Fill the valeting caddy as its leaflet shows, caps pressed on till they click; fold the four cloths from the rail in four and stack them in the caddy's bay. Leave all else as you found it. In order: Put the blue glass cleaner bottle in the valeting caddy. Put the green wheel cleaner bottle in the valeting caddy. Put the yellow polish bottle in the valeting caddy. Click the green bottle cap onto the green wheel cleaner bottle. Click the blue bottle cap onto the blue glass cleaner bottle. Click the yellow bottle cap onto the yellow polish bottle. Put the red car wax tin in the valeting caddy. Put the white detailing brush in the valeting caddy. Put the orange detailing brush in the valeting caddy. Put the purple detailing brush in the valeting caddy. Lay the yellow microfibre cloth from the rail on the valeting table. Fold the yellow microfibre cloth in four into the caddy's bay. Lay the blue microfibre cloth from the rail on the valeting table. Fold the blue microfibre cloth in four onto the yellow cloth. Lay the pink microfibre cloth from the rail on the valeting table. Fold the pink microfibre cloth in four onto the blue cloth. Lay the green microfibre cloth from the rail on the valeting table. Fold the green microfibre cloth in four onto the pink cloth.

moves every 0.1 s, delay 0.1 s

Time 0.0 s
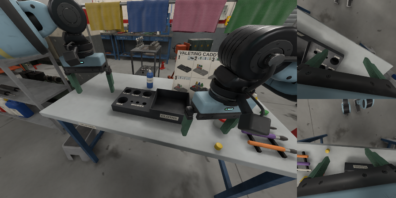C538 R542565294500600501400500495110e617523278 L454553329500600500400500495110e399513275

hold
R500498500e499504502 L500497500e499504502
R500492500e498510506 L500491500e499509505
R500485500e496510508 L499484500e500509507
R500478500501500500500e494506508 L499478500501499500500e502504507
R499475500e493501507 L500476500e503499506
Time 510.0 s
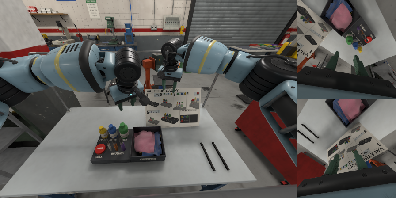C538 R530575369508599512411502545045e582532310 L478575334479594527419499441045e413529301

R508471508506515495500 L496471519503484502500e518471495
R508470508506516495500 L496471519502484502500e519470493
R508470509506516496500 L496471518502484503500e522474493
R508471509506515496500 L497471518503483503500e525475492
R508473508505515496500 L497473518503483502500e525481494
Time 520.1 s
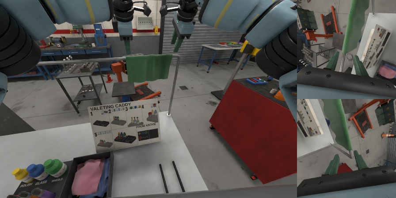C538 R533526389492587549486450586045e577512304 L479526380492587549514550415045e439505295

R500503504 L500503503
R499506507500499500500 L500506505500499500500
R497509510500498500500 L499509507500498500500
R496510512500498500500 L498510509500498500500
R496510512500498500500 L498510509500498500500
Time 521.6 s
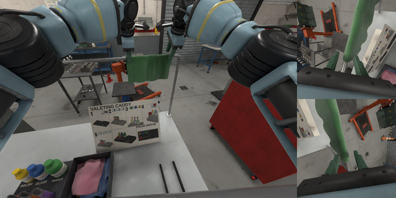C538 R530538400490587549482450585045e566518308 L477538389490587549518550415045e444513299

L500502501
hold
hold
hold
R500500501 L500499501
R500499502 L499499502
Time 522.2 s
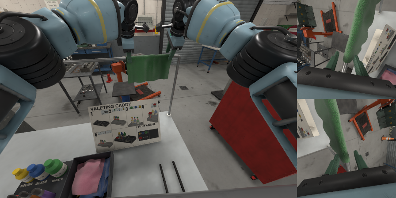C538 R530538401490587549482450585045e566519309 L477539390490586549518550415045e444514300

R499497503 L499498502
R499496504 L499497503
R499496505 L499497504
R499497504 L499498504
R499500503 L500500504
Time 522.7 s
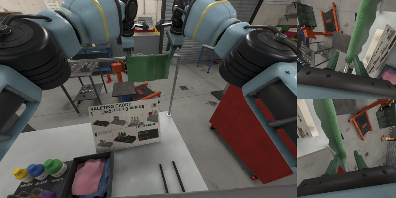C538 R530537402490587549482450585046e559519308 L477537391490586549518550415045e448515300

R499501504 L499502504
R499503505 L499504504
R499504505 L499504504
R499504506 L499505504
R499503506 L499504504
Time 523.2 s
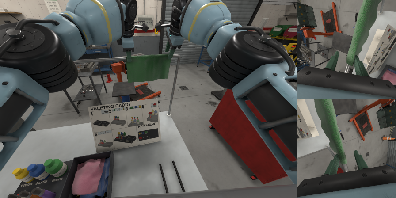C538 R529538403490587548482451585046e553519308 L476538393490586549518550415045e450516300

R499503505e500502501 L498504503
Re505501501 L499503503
hold
R499499503
R499499503
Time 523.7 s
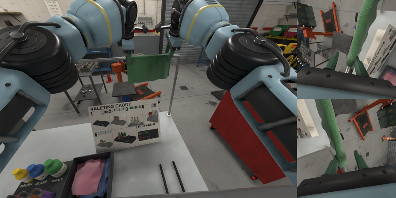C538 R529540404490587548482451585046e552520308 L476540393490586549518550415045e450517300

hold
hold
hold
R499500502 L499501500
R500501500 L500502499
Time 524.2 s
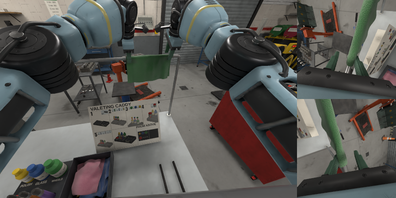C538 R529540404490587548482451585046e551520308 L476539393490586549518550415045e450517300

R500502498 L501502497
R501502496501500500497 L502502495499500500497
R501501495 L501501494
R502500494500500500496 L501500493500500500496
R501500494 L501499494
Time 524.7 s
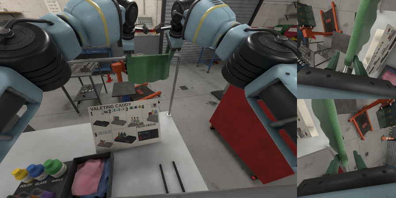C538 R529540402490587549482450585043e563520309 L477540391490587549518550415042e446516300

R501500496 L501499496
hold
hold
L500499500
hold
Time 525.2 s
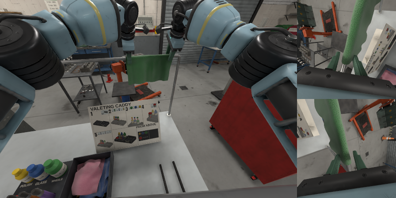C538 R530540401490587549482450585040e567519308 L477540389489587549518550415040e443514300

R500499499
hold
hold
hold
hold
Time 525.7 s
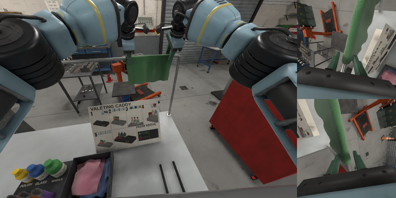C538 R530540400490587549482450585040e567519308 L477540389489587549518550415040e443514300

hold
hold
hold
hold
R500500500500500500497 L500500500500500500497
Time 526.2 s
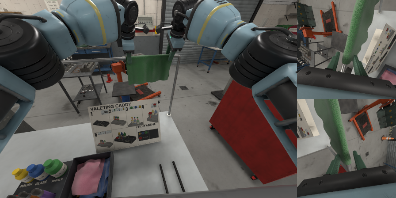C538 R530540400490587549482450585040e567519308 L477540389489587549518550415040e443514300

R500500500500500500496 L500500500500500500496
hold
hold
R500500500500500500497 L500500500500500500497
hold
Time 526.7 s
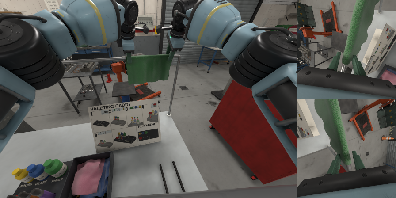C538 R530540400490587549482450585036e567519308 L477540389489587549518550415036e443514300

R500500500500500500497 L500500500500500500497
hold
R500500500500500500497 L500500500500500500497
hold
R500500500500500500497 L500500500500500500497
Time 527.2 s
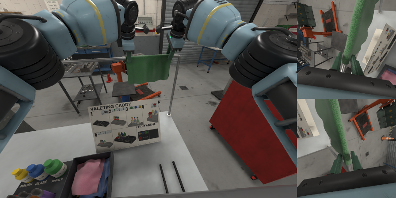C538 R530540400490587549482450585027e567519308 L477540389489587549518550415027e443514300

hold
R500500500500500500497 L500500500500500500497
hold
R500500500500500500497 L500500500500500500497
hold
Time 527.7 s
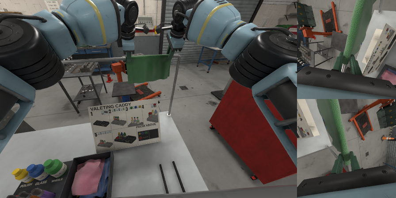C538 R530540400490587549482450585021e567519308 L477540389489587549518550415021e443514300

R500500501500500500497 L500500500500500500497
hold
hold
hold
hold
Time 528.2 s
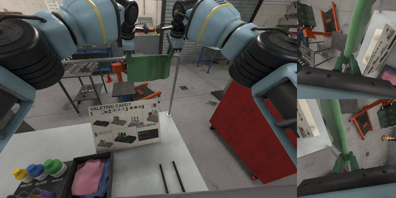C538 R530540400490587548482451585019e567519309 L477540389489587549518550415019e443514300

R500499501
L500499499
R500498500
R500497500 L500498499
R500496499 L500497498
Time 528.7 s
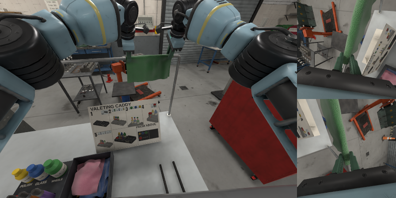C538 R530540400490587548482451585019e567519308 L477540389489587549518550415019e443514300

L501496498
R500495499 L501496498
R500494498 L500496498
L500496498
R500496499 L500497498
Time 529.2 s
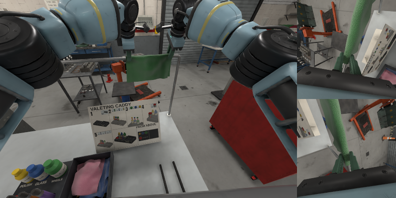C538 R530539399490587548482451585019e567518308 L477539388489587549518550415019e443514299

hold
R500498500 L500500500
R500501501500500500497 L500501501500500500497e500497498
R500499500 L500499500
R500499500501500500497 L500498499
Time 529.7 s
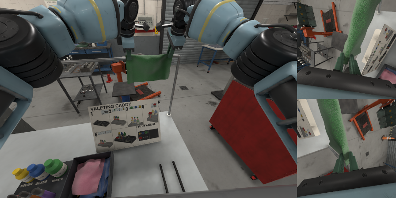C538 R530537399490587548482451585014e568518308 L477537388490586549518550415016e443513299

R500499500 L500500500499500500497
R500498500500500500497 L500498499
R500497500 L500498499
R500499500500500500497 L500497499
R500499499 L500497499
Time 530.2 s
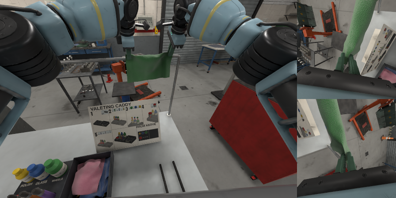C538 R530536399490587549482450585007e568517308 L477537388490587549518550415013e443512299

R500500499 L501497499
R500499499 L501497499
R500498499
hold
hold
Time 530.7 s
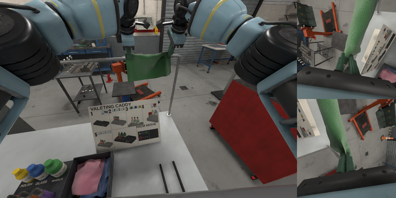C538 R530536398490587549482450585003e569517308 L478535387490587549518550415013e443511298

hold
L500500500
hold
hold
hold
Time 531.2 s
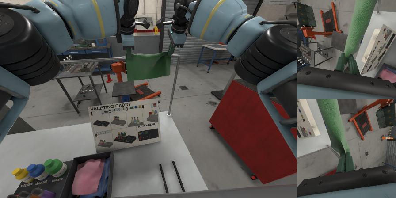C538 R530535398490587549482450585003e569517307 L478535387490587549518550415013e443511298

hold
hold
hold
hold
hold
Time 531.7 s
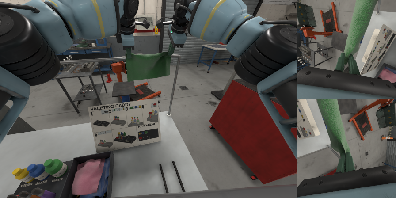C538 R530535398490587549482450585003e569517307 L478535387490587549518550415013e443511298

hold
hold
hold
hold
hold
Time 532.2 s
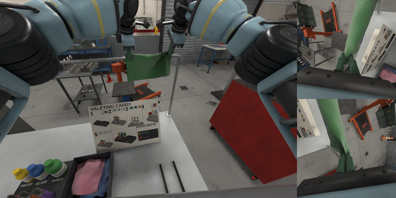C538 R530535398490587549482450585003e569517308 L478535387490587549518550415013e443511298

hold
hold
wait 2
R500500500500500500497 L500500500500500500495
hold
hold
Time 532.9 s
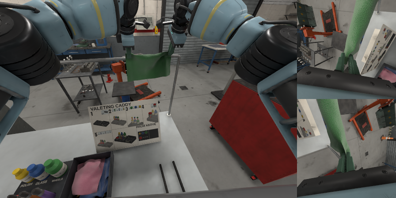C538 R530535398490587549482450585003e569517308 L478535387490587549518550415012e443511298

R500500500500500500504
L500500500500500500496
hold
hold
hold
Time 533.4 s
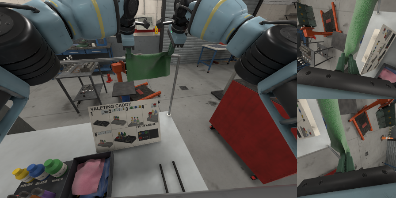C538 R530535398490586549482450585003e569517307 L478535387489587549518550415011e443511298

hold
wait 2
R501498500 L500498500501500500500
R501496499501500500500 L500495499
R501492498502500501500 L499491498502500500500
R501488497503500501500 L500488497503500500500
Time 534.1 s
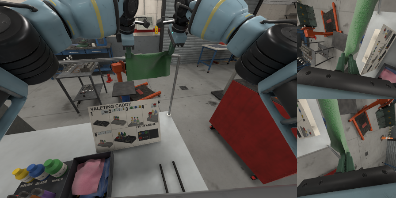C538 R531534398490586550482449584003e569516307 L478534387489586549518551416011e443511298

R502484497504500501500 L500484496504500501500
R502482496504500501500 L500482495505500501500
R502482496504500501500 L500482496505500501500
R502483497505500501500 L500482496504500501500
R501484497505500501500 L500484496504500501500
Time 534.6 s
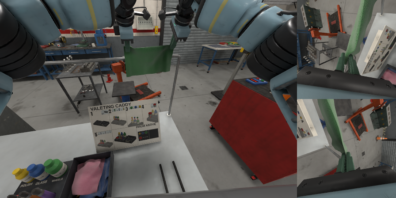C538 R532526396488583555483444581003e574513305 L477526385488582556517557420011e440506296

R502486497503500501500 L500486497504500501500
R501490498502500501500 L500490498
R500494499502500500500 L500494499501500500500
R500498500
L500499500
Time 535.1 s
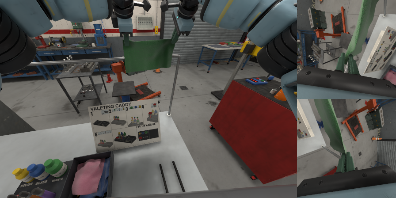C538 R532520395487579560484439577003e577511304 L477520383487579560516561423011e439503294

hold
hold
hold
hold
hold
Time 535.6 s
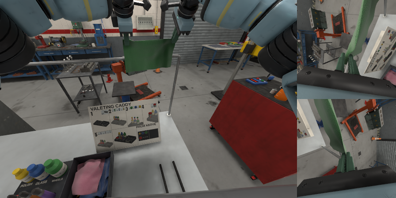C538 R532520395488579560484438577003e577511304 L477520383487579560516561423011e439503294

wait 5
R501499498 L500499498
R501497495 L501497495501500500500
R502494491501500501500 L502494491e493492493
R503493487502500501500 L503492487502500500500e492489492
R504491483 L504490483502500501500e491488490
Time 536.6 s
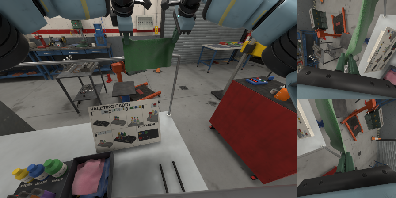C538 R533519392487578561484438577003e580510303 L478519381487578561516562423011e437501292

R505490481502500500500 L504490481502500501500
R504490481502500501500 L504490480502500500500
R504490482502500501500 L504490481502500500500
R503490483502500500500 L504489483502500501500
R503492485502500500500 L504491485
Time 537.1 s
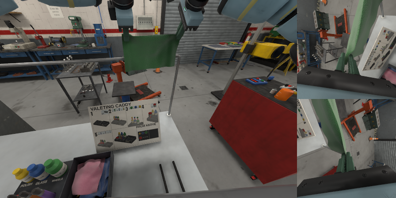C538 R535513383487576564485435574003e590508299 L480514371487576564516565426011e432496287

R502495489 L502494489501500500500
R502496494 L501496494
hold
R500500500
hold
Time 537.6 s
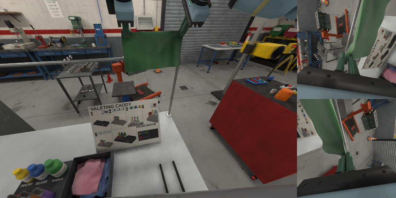C538 R536511378487575565485433573003e593507296 L481511366486575565516567427011e430493285

hold
hold
hold
hold
hold
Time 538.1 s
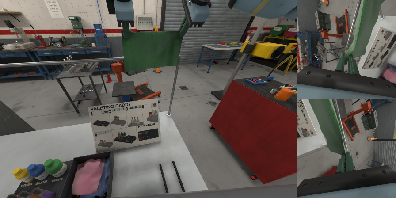C538 R536511378487575565485433573003e593507296 L481511366486575565516567427011e430493285

B500502500
B499504500
B498506501
B497508501
B497511501
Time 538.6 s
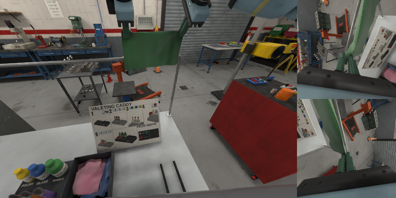C538 R536511378486575565485433573003e593507296 L481511366486575565516567427011e430493285

B497513501
B496514502
B496516503
L500500499 B495518503
B494520502
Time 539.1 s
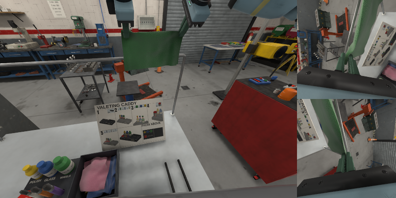C538 R536511378487575565485433573003e593507296 L481511366486575565516567427011e430493285

B494522502
B494524503
B493526504
B492527504
B492528503
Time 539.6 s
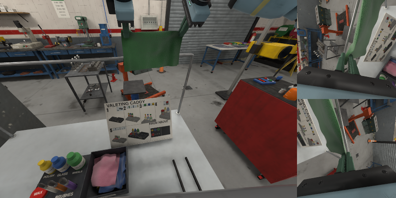C538 R536511378487575565485433573003e593507296 L481511366486575565516567427011e430493285

B492530503
B492532504
B491533505
B491534505
B490535504
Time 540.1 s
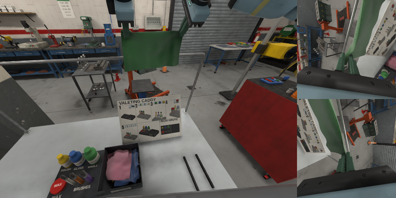C538 R536511378487575565485433573003e593507296 L481511366486575565516567427011e430493285

B490536504
B490537505
B489538505
B489539505
B489540505
